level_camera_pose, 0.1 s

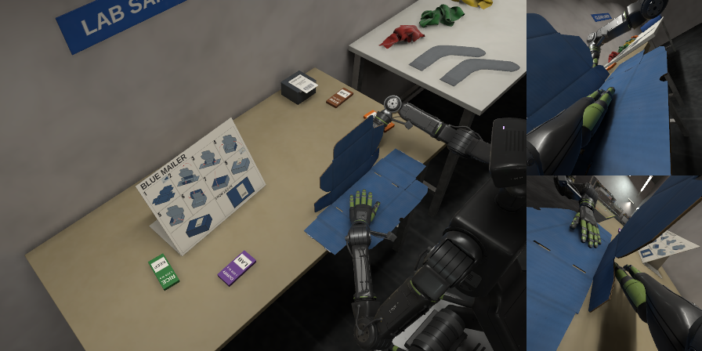R 318 1331 1234, -17 98 -13, -76 -21 -61, 33, tips 62 100 76, 27 143 97, 5 153 102, -17 145 97, -40 123 85. L 281 1384 956, 12 93 36, -17 38 -91, 30, tips 56 -104 75, 27 -144 97, 4 -153 102, -18 -145 97, -40 -124 84. Base. Camera 2186, -5 76 65, 100 7 0
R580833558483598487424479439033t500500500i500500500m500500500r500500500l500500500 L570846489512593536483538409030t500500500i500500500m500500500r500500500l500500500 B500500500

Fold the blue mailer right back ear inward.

R589832568491599493423488437029t494504498i500500501m500499501r500499501 L570851488512595527483529406015t501500500i500501501m498519517r500512512l500500501
